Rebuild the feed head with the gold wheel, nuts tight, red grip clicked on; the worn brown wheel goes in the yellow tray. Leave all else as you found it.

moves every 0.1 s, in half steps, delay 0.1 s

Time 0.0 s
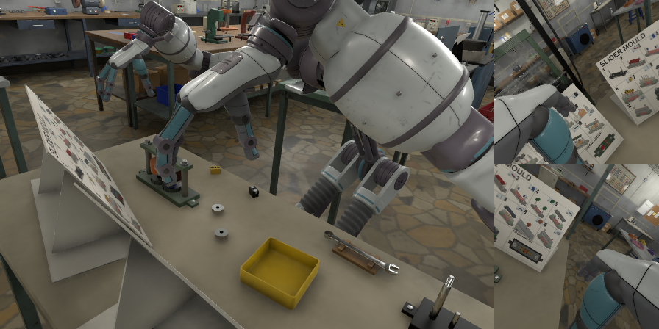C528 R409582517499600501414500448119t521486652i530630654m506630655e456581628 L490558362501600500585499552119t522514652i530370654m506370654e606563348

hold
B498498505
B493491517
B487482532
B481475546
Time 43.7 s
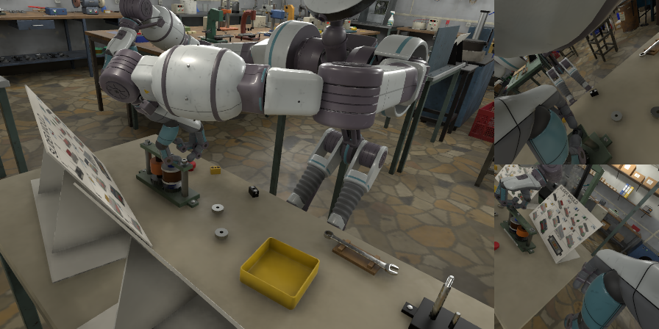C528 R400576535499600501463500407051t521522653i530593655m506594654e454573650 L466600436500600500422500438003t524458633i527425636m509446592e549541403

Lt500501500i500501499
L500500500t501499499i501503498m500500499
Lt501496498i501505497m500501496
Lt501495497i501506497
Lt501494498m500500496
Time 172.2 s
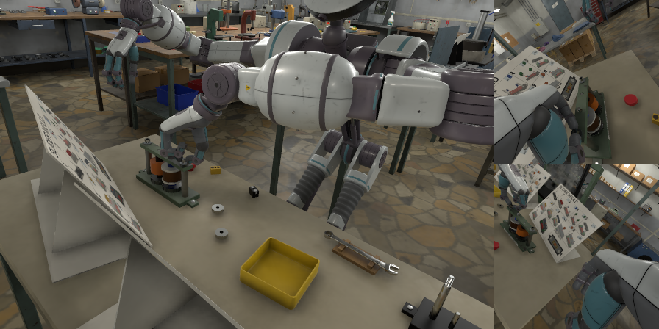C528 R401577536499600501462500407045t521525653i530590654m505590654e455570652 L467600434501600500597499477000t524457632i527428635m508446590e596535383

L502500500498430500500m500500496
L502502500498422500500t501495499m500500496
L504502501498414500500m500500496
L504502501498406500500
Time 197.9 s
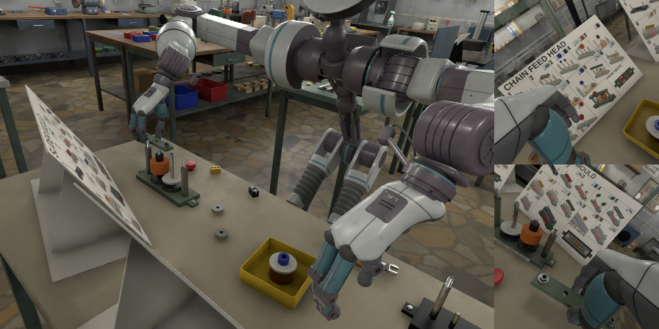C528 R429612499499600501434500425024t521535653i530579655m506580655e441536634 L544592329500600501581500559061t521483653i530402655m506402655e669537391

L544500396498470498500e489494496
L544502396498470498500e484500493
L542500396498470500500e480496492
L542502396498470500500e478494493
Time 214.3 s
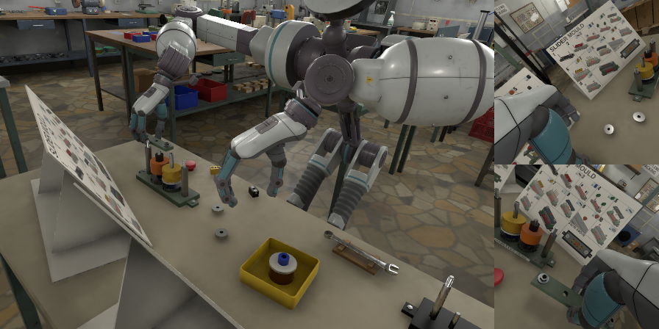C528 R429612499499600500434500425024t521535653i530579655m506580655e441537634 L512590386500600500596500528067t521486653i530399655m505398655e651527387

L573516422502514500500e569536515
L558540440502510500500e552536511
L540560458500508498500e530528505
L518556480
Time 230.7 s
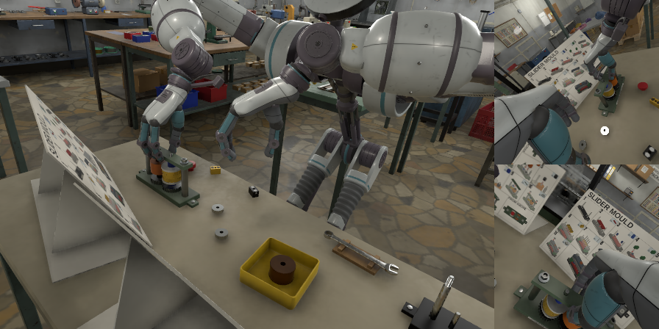C528 R452600449499600500436499423024t522535653i529580655m506580655e434499571 L507579417500600501599500515064t521484653i529400655m506399655e643519386

hold
hold
Lt500501500i500498500m500501499
Lt500507501i499491501m500514494
Lt500517501i496484501m501536475
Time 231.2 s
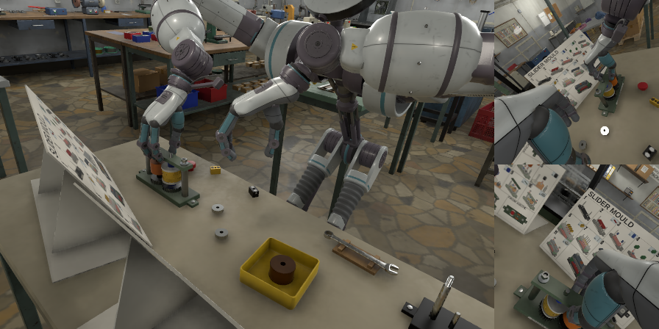C528 R452600449498600500436499423024t522535653i529580655m506580655e434499571 L507579417500600501599500515065t521485653i529399655m506401654e643519386

Lt500523500i493477499m502542452
Lt500520498i493480497m502528449
Lt500513498m501511470
hold
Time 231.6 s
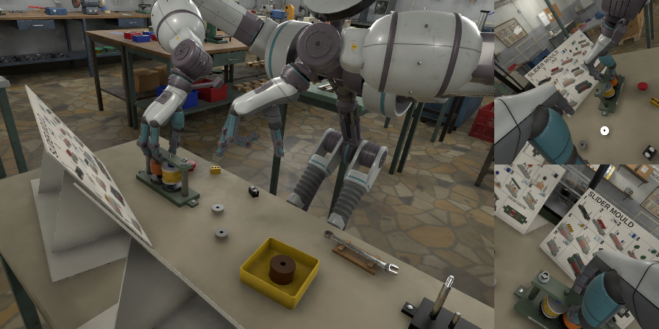C528 R452600449498600500436499423024t522535653i529580655m506580655e434499571 L507579417500600501599500515082t521511653i522372653m508445598e643519386

Lm500500495
hold
hold
hold
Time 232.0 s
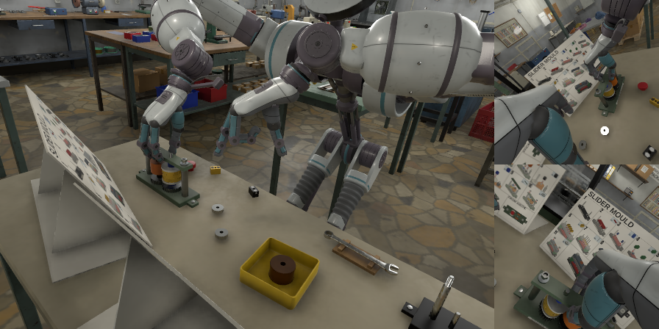C528 R452600449498600500436499423024t522535653i529580655m506580655e434499571 L507579417500600501599500515085t521514652i521371653m508445593e643519386

R500500500t500515496i500490497m500494498 Lt500494502i500509502
Rt500504499i500498499m500499499 Lt500490502i500512502
Rt500499500i500501500m500501500 Lt500489501i500513501
Lt500490500i500511500
Ri500501500m500501500 Lt500491499i500510500
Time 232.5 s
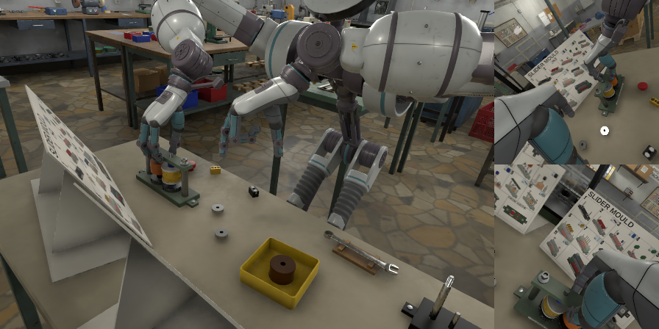C528 R452600449498600500436499423028t522533653i529581655m506581655e434499571 L507579417500600501599500515067t521502654i521385655m508445593e643519386

Rt500499500m500501500 Lt500490500i500510499
Rt500497500i500504500m500504500 Lt500490500i500511493
Rt500493500i500507500m500507500 Lt500491496i502510487
Rt500492500i500508500m500508500 Lt501490489i503509484
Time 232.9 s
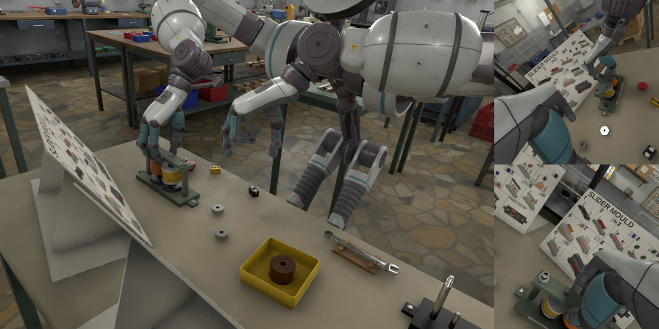C528 R452600449498600500436499423033t522531653i530584655m506584655e434499571 L507579417500600501599500515047t521490653i522400650m508445593e643519386

Rt500495500i500505500m500505499 Lt502490485i503508488
Rt500499500 Lt502493487i502509494
Lt501493490i501510498
Lt500492494i501510499
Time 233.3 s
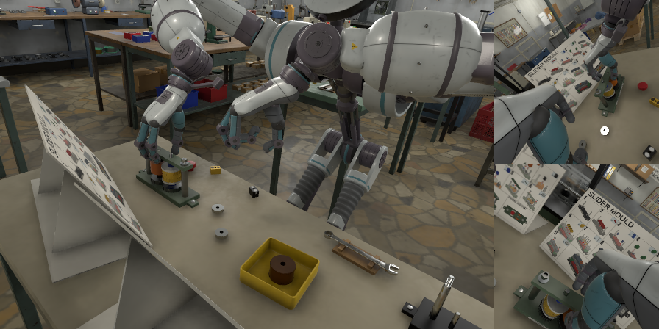C528 R452600449499600500436499423045t521525653i530590655m506590655e434499571 L507579417500600501599500515031t524479639i525410636m508445593e643519386

Lt500491497i501506500
Lt500492499i500505500
Lt500494500i500504500
Lt500493500
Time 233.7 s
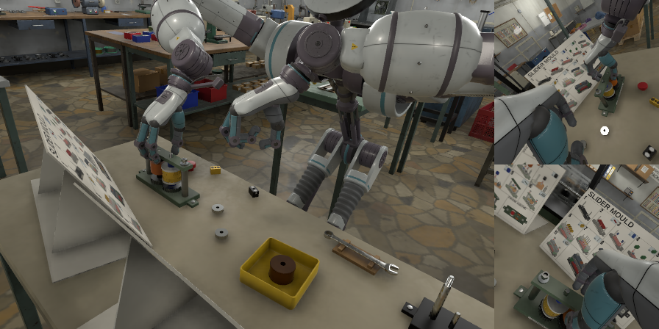C528 R452600449499600500436499423044t521526653i530590655m506590654e434499571 L507579417500600501599500515015t524468633i526420635m508446593e643519386

Lt500501500
Lt501501499i501504499m500500498
Lt500501500i500501500m501500500
Lt500496500
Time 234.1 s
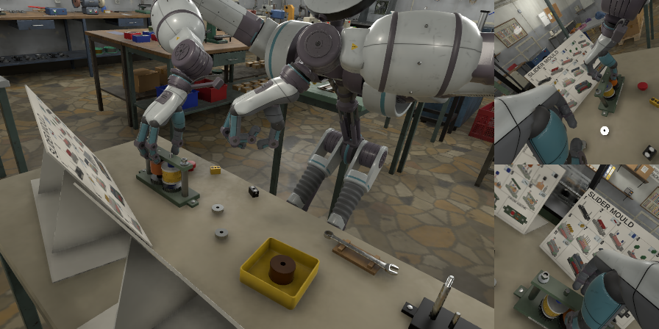C528 R452600449499600500436499423044t521526653i530590655m506590654e434499571 L507579417500600501599500515011t524466633i526423635m508446593e643519386

Lt500496500m500500501
Lt500500499
Lt500499499i500502499m500500499
R500498500 Lt500499500i500499500m499500500
R500488502 Lt500500501i500501500m499500500
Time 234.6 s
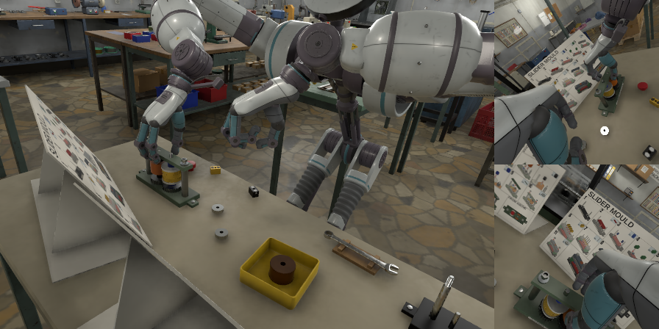C528 R452600449499600500436499423044t521526653i530590655m506590654e434499571 L507579417500600501599500515008t524463633i527424635m509446593e643519386

R500474500 Lt500498499i500502499m500500498
R500454500 Lt501496498i501504498m501501496
R495442505 L500500500500498500500t500498500i500499500m501500501
R485440524500498500500 L497500503498492500500
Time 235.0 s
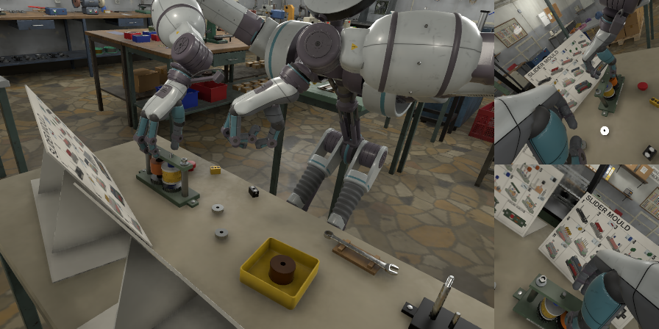C528 R452593449498600500436499423044t521526653i530590655m506590654e436496574 L507579417500600501599500515004t525460632i527426634m509446590e643519386

R474450547500494500500 L489502507498482500500
R459468571500492498500 L478502513500466498500
R446486588500492498500 L469502517500450498500e435492492
R442492595500490498500 L463504519498440500500e417482496
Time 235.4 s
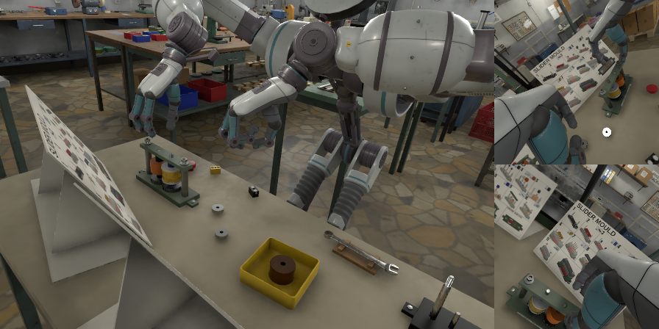C528 R447584458498600500439499421044t521526653i530590655m506590654e437497588 L505580418500600501596500529006t524461633i527424635m509446593e638517386

R444494595502490500500 L461506519498436500500
R445492592502490500500 L461504519498434500500
R447492592502490500500e516590613 L462504521498434498500e380458515
R446492594500490500500 L462506521498434498500e377456526
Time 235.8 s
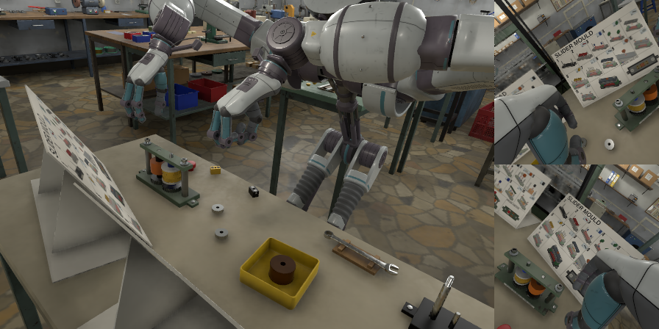C528 R433582480499600500445499416044t521526653i530590655m506590654e439516621 L497581422500600501569500573006t524461633i527424635m509446593e613510387

R443492593500490500500 L460506521498434498500e376460532
R443494593502490500500 L459506520498432498500e377468536
R445492592502490500500 L461506519498432498500e378478540
R445492592502490500500 L463506519498434498500e384470551
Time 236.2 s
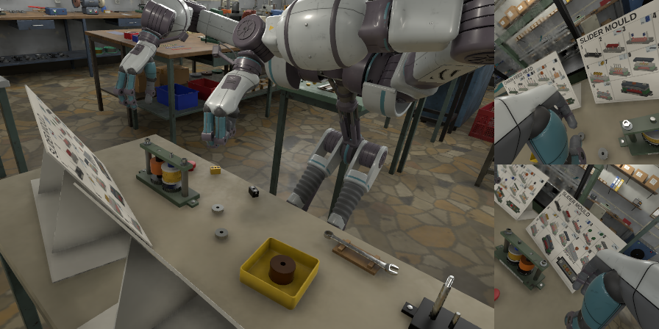C528 R422580498498600500451499413044t521526653i530590655m506590654e443534637 L489582426500600501532499595006t524461633i527424635m509446593e595505392

R443492593502490500500 L461504519498434498500e393472553
R443492593502490500500 L461504519497434497500e397488550
R445492591502492500500 L462506521499434496500e402502547
R447492584502492500500 L461506519500434498500e412494553
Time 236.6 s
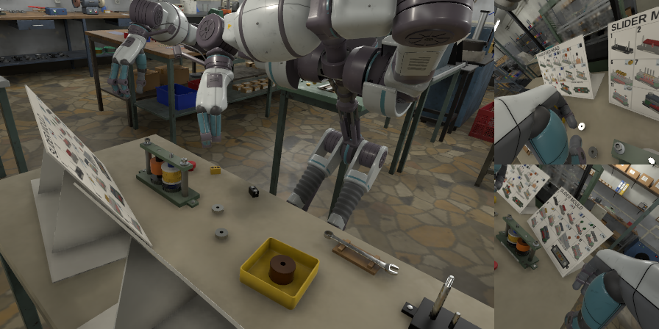C528 R409578521499600500458499409044t521526653i530590655m506590654e452562649 L481583430500600500478500598006t524461633i527424635m509446593e568501404

R455492572502492500500 L463508519500434498500e416498554
R468492550 L463510519500434498500e424488560
R482496529504498501500 L463514519500436500500e431492557
R492498512 L467524516500442500500e438500551
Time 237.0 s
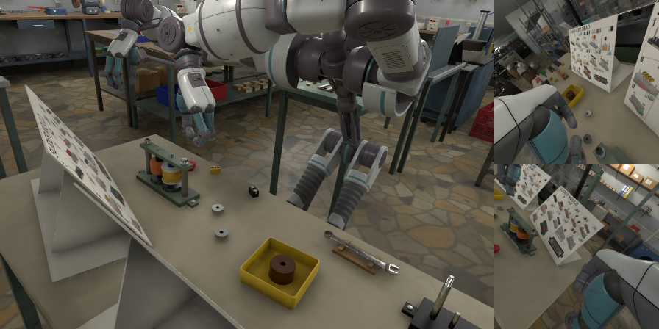C528 R401577534499600500462499407044t521526653i530590655m506590654e455570651 L474585434501600500439500579006t524461633i527424635m509446593e555500413

R498498502 L474534512500452500500e449502545
R500500500500500500500 L485534505500472500500e469502527
L495524503
L500514502
